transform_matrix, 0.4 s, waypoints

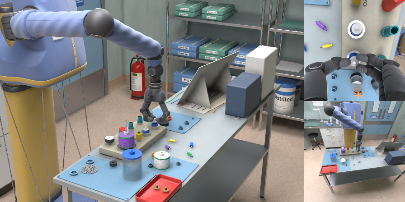R 675 31 40, 1 -4 -100, -100 0 -1, 12, tips 0 -20 159, 15 13 161, -15 15 160. Base. Camera 1766 -1876 1052, -46 80 -38, 87 50 0
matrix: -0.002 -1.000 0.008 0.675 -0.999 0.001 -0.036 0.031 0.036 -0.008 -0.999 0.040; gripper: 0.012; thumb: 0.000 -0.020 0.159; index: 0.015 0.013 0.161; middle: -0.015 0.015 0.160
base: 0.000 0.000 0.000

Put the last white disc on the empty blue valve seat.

matrix: -0.002 -1.000 0.013 0.675 -0.999 0.002 -0.052 0.031 0.052 -0.013 -0.999 0.032; gripper: 0.000; thumb: 0.000 -0.016 0.157; index: 0.015 0.009 0.159; middle: -0.015 0.013 0.159
